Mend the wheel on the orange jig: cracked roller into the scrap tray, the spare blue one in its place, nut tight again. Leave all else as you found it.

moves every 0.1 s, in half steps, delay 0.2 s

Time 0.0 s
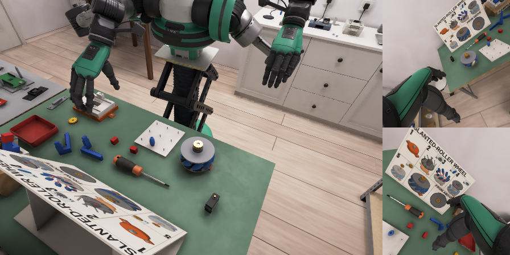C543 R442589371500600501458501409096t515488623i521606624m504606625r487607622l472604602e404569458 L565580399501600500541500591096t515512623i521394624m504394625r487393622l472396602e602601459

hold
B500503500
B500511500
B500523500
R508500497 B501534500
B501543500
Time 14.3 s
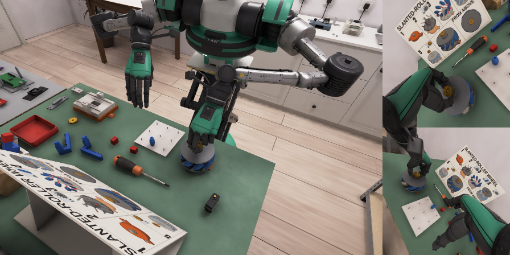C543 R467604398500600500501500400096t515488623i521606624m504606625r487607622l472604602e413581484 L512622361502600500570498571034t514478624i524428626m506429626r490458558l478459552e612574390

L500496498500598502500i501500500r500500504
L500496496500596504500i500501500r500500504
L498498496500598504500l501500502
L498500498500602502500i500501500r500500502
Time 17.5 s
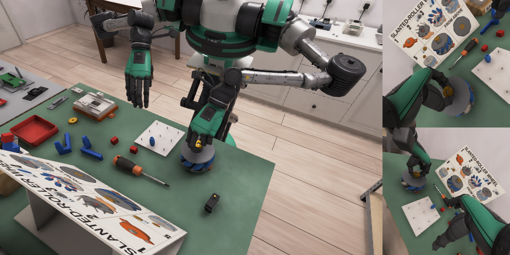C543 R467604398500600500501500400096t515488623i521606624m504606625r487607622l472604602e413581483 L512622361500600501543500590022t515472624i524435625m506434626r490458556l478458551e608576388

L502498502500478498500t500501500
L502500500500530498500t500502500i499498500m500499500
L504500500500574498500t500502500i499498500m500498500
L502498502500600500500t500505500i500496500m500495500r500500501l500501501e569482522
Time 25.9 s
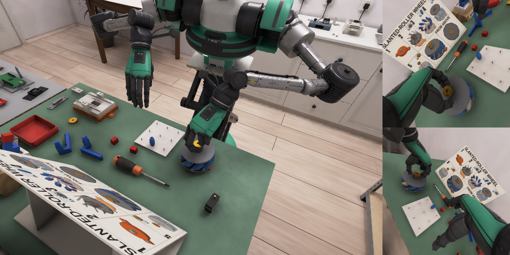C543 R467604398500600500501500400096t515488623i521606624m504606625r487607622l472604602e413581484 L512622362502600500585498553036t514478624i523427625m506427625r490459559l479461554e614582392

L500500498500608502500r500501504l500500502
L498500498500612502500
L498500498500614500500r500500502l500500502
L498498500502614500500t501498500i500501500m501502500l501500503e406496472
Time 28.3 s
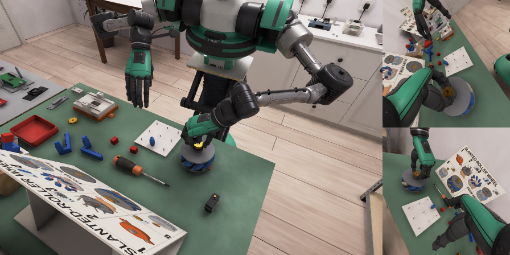C543 R467604398500600500501500400096t515488623i521606624m504606625r487607622l472604602e413581484 L512621361502600500600498493022t515472624i523436625m506435625r491460558l479460553e610582391

L500498502500396502500e509512509
L500498502500394500500
L500500502498390498500m500511496r500499499l500499499
L500500500498388498500t502483495i499509497
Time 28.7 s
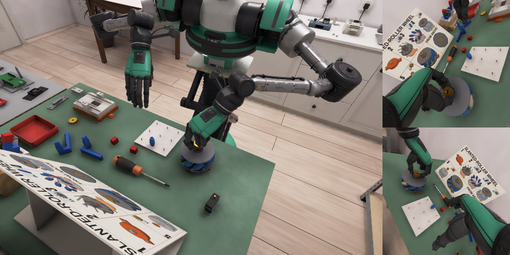C543 R467604398500600500501500400096t515488623i521606624m504606625r487607622l472604602e413581484 L512621361500600501578499563022t515472624i523436625m506434626r490459557l479459552e614584393

L500498500498398498500t501492498i499504499m500505498
L502498502500416498500t499500500i499500500m499500500r500501501l500501501e432514482
L502500502500462498500t500501500i500499500m500499500
L502500502500514496500t500501500i500499500m500499500
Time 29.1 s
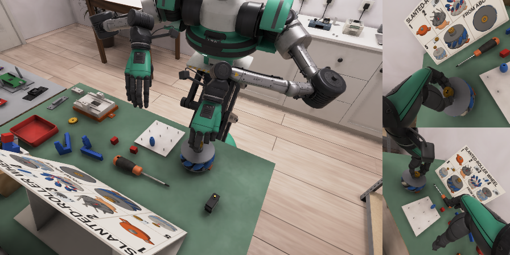C543 R467605398500600500501500400096t515488623i521606624m504606625r487607622l472604602e413581483 L512621361499600500514500599025t515473624i523434625m506432626r490459557l478459552e601588389

L502500502500562498500t501502500i500498500m500498500
L502500502500594500500t500503500i500497500m500497500
L502500500500610500500t500505500i500495500m500495500r500500503l501500502
L502500500500614500500m500496499l500500503
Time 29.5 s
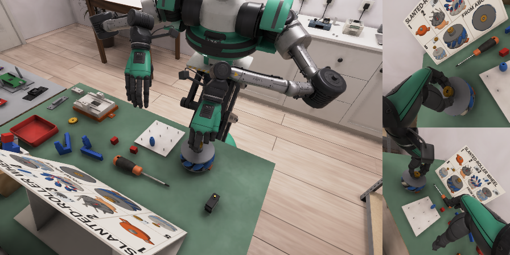C543 R467604398500600500501500400096t515488623i521606624m504606625r487607622l472604602e413581483 L512621361500600500549500587030t515475624i524431626m506430626r490459557l478459552e608586391

L502498498500612502500t500502500m500499499l500501503
L502498496500610502500r500499504l501502503
L502498496500610502500r500500504l501502503
L500498498500614502500l501501503e449502480
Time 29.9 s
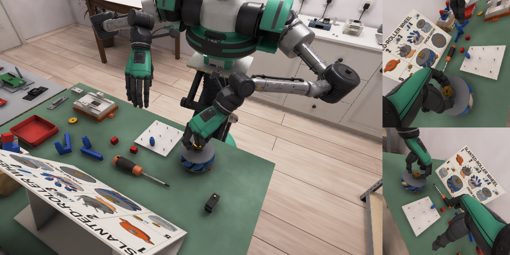C543 R467604398500600500501500400096t515488623i521606624m504606625r487607622l472604602e413581483 L512622361502600500596498527036t515479624i524427626m506427625r490459561l478461556e614583393

L498500498500614502500r500500502
L498498498500614500500r500500502
L498500502502616498500t500495500i500506500m500505500l500499501
L498498502502616498500
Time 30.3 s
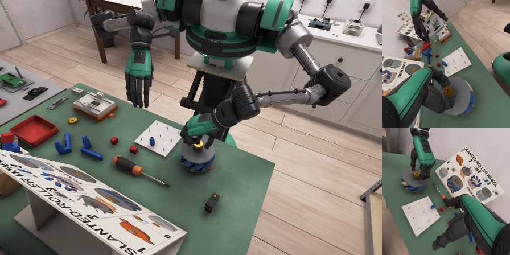C543 R467604398500600500501500400096t515488623i521606624m504606625r487607622l472604602e413581484 L512621361500600499581499441036t515479624i524428626m506428625r490459565l479462559e601584388

L498500502502604500500t500495500i500506500m500505500
L500498500500586500500t500496500i500506500m500505500e417476491
L500498500500558498500t500501500i500506500m500505500
L500498502500528498500t500498500i500502500m501500500
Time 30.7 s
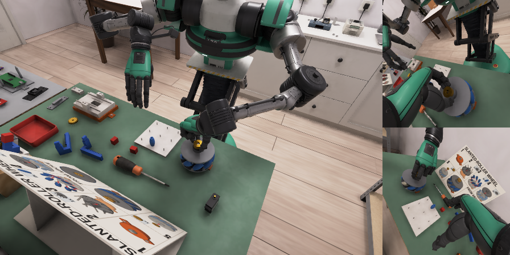C543 R467604398500600500501500400096t515488623i521606624m504606625r487607622l472604602e413581483 L512621361499600500532500405026t515474625i524434626m506434625r490459566l479461559e582582385

Lt500490497i499504498m500503498r500500499l500500499
Lt501481495i499507497m500505497r500500497l500500497
Lt501478494i499509497m499508497l501500497
L500498500500486498500t501480494i499510497r500500497
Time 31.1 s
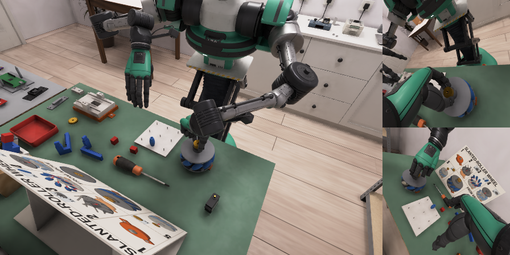C543 R467604398500600500501500400096t515488623i521606624m504606625r487607622l472604602e413581484 L512621361500600500520500402023t516473624i524436625m506434625r490459564l479461558e578580385

L500498502500464500500t501480494i498510497m500509497r500500497l501499498
L500498502500434500500l500500498
L500498500500408500500r500500497l500500498e592516510
L500498500500392502500l500500498
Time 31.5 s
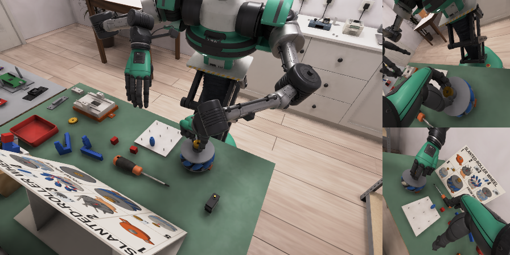C543 R467604398500600500501500400096t515488623i521606624m504606625r487607622l472604602e413581484 L512621361501600500543500410022t514472624i524436625m506434625r490459561l479460555e584582385

L502498500498388502500r500499497l500499498
L502498500498386502500
L500498500500386502500e588488526
L500498500500388502500t503481494m499510496r499499498l500499499
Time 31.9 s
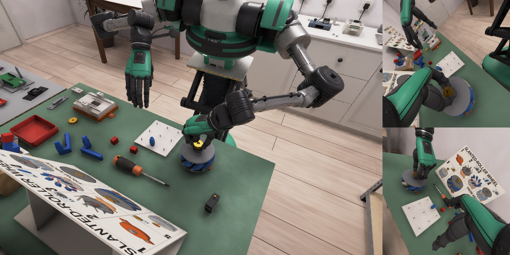C543 R467604398500600500501500400096t515488623i521606624m504606625r487607622l472604602e413581484 L512621361501600500594499466022t514472624i524436625m506434625r490459558l479460552e605584389

L500498502500390502500e542498519
L500498502498390500500
L500498502498388500500
L500498500498386500500
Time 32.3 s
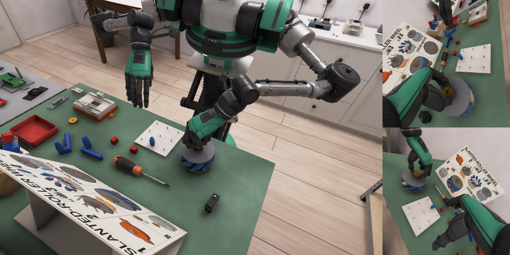C543 R467604398500600500501500400096t515488623i521606624m504606625r487607622l472604602e413580484 L512621361501600501591499542022t514472624i524436625m506434625r490458556l478459551e614583393

L500498500500386500500
L500498500500394498500t502489497i499506498m500506498
L500498502500414498500t500499500i500501500m500501500
L502498502498452496500t500501500i500499500m500499500
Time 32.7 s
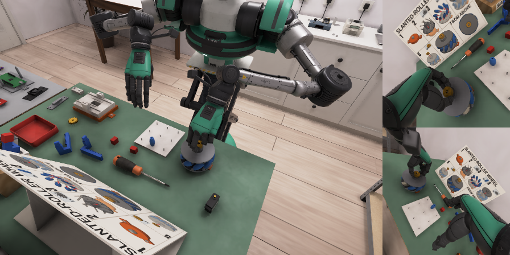C543 R467605398500600500501500400096t515488623i521606624m504606625r487607622l472604602e413580484 L512621361499600501535500594022t515472624i524436625m506434625r490458556l478459551e605588391

L502498502498504496500t500501500i500499500m500499500
L502498500500552498500t500502500i500498500m500499500
L502498500502588498500t500503500i500498500m500498500
L502500502500608500500t500505500i499494500m500495500r500502502l500501502
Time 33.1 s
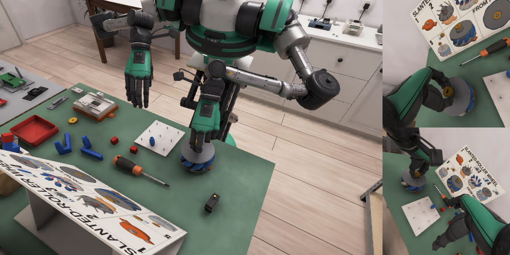C543 R467604398500600500501500400096t515488623i521606624m504606625r487607622l472604602e413580484 L512621361500600500530500595027t514474624i524433626m506431625r490458556l478459551e603588390

L502500500500614500500i499495500r500502506l500501503
L502498498500612502500m501498500
L502498496500610502500t501501500l501502503
L502500496500610502500r500500502l501502503
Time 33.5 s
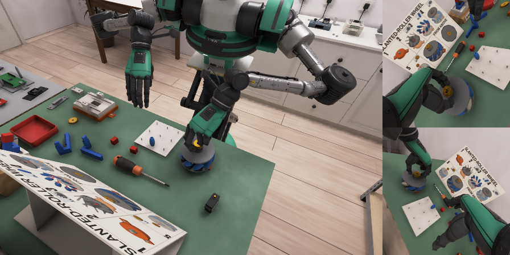C543 R467604398500600500501500400096t515488623i521606624m504606625r487607622l472604602e413580484 L512621361502600500588498548036t514478624i523428626m506427625r490460561l478460554e614585393

L500500498500612502500r500500502l501501503
L498500500502614502500r500500502
L498498500502616500500r500500502l500500502
L498498500500616500500t500496500i500506500m500505500r500500502l500500502e402490471
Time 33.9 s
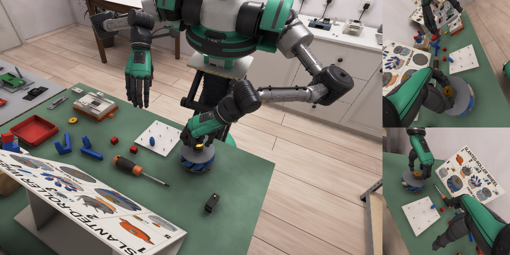C543 R467604398500600500501500400096t515488623i521606624m504606625r487607622l472604602e413580484 L512621361501600500596499472036t515479624i523427626m507427625r490460564l479461558e606586390

L500498500500616500500
L500498500500608498500t500496500i500507500m500505500
L500498502502588498500t500496500i500507500m500505500
L500498502502562498500i500507499m500505499
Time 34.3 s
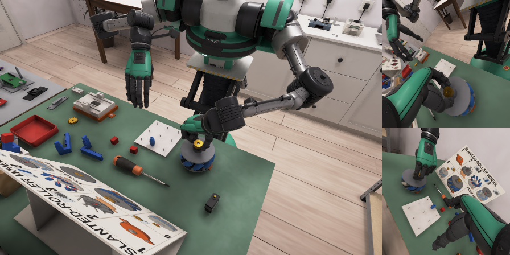C543 R467604398500600500501500400096t515488623i521606624m504606625r487607622l472604602e413581483 L512621361500600500547500412027t515475624i523433626m507432625r490460566l478461559e586583385

L500498500500534498500t500501500i500501499m500506500
Lt500493499i500505499m500502499
Lt500485497i499508498m499505498r500500497l501499498
Lt501478494i498512497m499508496
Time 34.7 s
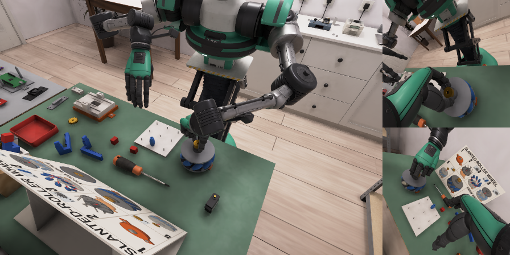C543 R467604398500600500501500400096t515488623i521606624m504606625r487607622l472604602e413581483 L512621361500600500520500402025t516475625i524436626m507436626r490460566l478461559e578581385

L500500500500490500500r500500497l501499497
L500500500500468500500t501479493i498514496m500510496r500500497
L500500500500440500500l500500498e559510501
L502500500500412500500r500500497l500500498
